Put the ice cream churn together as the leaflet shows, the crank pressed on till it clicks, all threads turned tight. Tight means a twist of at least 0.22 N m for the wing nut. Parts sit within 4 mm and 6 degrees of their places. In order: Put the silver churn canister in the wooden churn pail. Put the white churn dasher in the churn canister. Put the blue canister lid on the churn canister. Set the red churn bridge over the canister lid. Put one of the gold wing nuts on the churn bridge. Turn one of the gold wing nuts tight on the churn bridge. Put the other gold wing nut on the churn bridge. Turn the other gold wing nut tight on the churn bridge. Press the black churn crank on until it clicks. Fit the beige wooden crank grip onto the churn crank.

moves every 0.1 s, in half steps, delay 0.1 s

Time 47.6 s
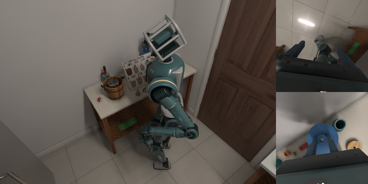C543 R508734679491594533597500526035e571664616 L501800417498600503437496578110e574729402

R476410466500494500500
R458426439500492500500e509494495
R437454413500492500500e498500501
R428480401500492500500e484504508
R427494397498492501500e475510514
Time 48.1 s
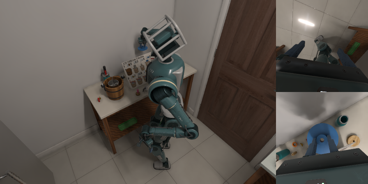C543 R495718660489594533595500532035e571662616 L501800417498600503437496578110e574730402

R426500395498492501500
R427502397500492500500
R427502397500490500500
R426500395500490500500
R426500395498492501500
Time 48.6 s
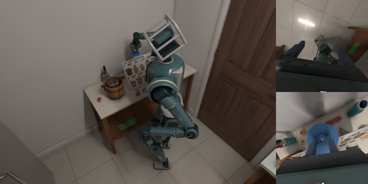C543 R474718632486594532592500540035e557667622 L501800417498600503437496578110e574729402

R427500397498492501500
R427500397500492500500
R426500395500492500500
R427500397500492500500
R427498397500492500500
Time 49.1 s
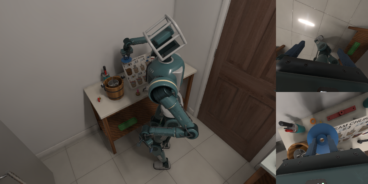C543 R454718603484594531588500547035e527678623 L501800417498600503437496578110e574729402

R426498395500492500500e378526467
R425500394500492500500
R428502395498492501500e390508448
R429506397498490501500e402490445
R431514402500490500500e412486442
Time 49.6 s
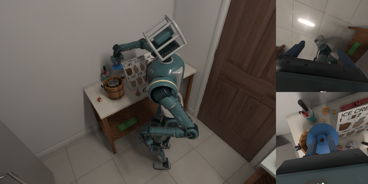C543 R433719575482594529585500553035e496681611 L501800417498600503437496578110e574729402

R439526414500492500500e427500442
R466538451
R490544485499496503500
R501530502
hold
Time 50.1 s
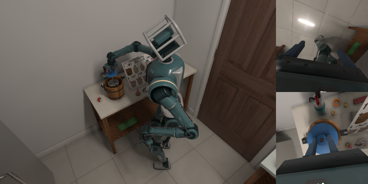C543 R425728563480594528582500557035e486684603 L501800417498600503437496578110e574730402

hold
hold
R501514497
R502528493
R502532493
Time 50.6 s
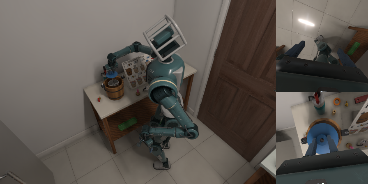C543 R425731562480594528582500557035e486685603 L501800417498600503437496578110e574730402

R501530497
R501540502
R499550503
R499560503
R500562500
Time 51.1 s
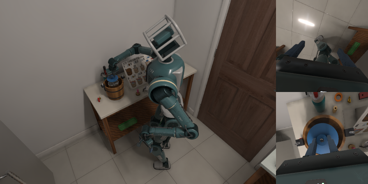C543 R425743562480594528582500557035e487690603 L501800417498600503437496578110e574730402

R500548500
R500534500
R500526500
R500522500500500500519
R500512500
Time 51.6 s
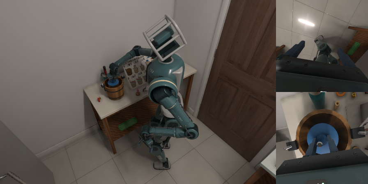C543 R425753562480594528582500557040e487694602 L501800417498600503437496578110e574730402

hold
hold
hold
hold
R500506500
R500512500
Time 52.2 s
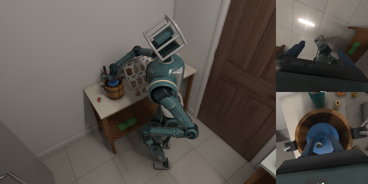C543 R425754562480594528582500557054e487694602 L501800417498600503437496578110e574730402

hold
hold
hold
R500512500
R500514500
R501516502
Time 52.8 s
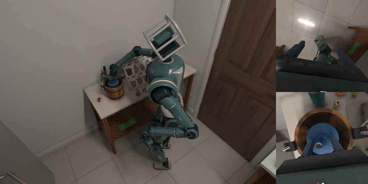C543 R425754562480594528582500557054e487694601 L501800417497600503437496578110e574730402

hold
R501498502
R501478502
R500462500
R502462499
